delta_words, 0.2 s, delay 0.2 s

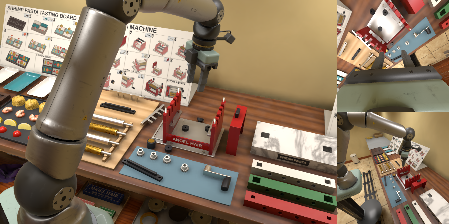R 93 518 869, -11 99 -4, 49 2 -87, 49. Base. Camera 777, 1 59 81, 100 -2 0

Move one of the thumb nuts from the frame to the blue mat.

R left 8 down 72 away 66 tipnear 2 cw 16 tipleft 2 close 15 B500500500
